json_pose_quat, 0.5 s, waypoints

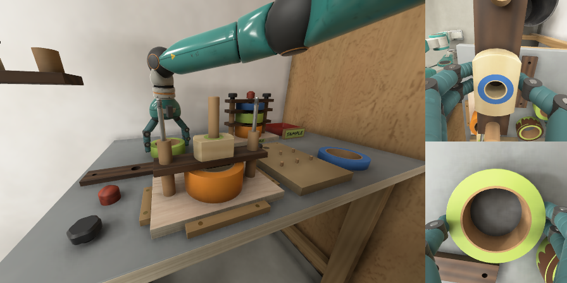R 651 -88 852, 14 2 -99, 15 -99 1, 105, tips 0 -62 147, 12 60 147, -12 60 147. L 454 146 1036, 0 1 -100, 100 -7 0, 41, tips 0 29 145, 12 -29 146, -12 -29 147. Base. Head -25 18. Camera 188 -39 1008, 86 -39 -32, -42 -91 0
{"right": {"position": [0.651, -0.088, 0.852], "rotation": [0.003, -0.995, -0.077, -0.071], "gripper": 0.105, "thumb": [0.000, -0.062, 0.147], "index": [0.012, 0.060, 0.147], "middle": [-0.012, 0.060, 0.147]}, "left": {"position": [0.454, 0.146, 1.036], "rotation": [0.003, -0.731, -0.682, -0.002], "gripper": 0.041, "thumb": [0.000, 0.029, 0.145], "index": [0.012, -0.029, 0.146], "middle": [-0.012, -0.029, 0.147]}, "base": [0.000, 0.000, 0.000], "head": [-0.428, 0.323]}

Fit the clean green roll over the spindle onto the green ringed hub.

{"right": {"position": [0.635, -0.092, 0.896], "rotation": [0.004, -0.998, -0.015, -0.064], "gripper": 0.090, "thumb": [0.000, -0.049, 0.148], "index": [0.012, 0.049, 0.148], "middle": [-0.012, 0.049, 0.148]}, "left": {"position": [0.454, 0.146, 1.037], "rotation": [0.002, -0.734, -0.679, -0.003], "gripper": 0.027, "thumb": [0.000, 0.001, 0.134], "index": [0.012, -0.005, 0.138], "middle": [-0.012, -0.004, 0.138]}, "head": [-0.438, 0.324]}
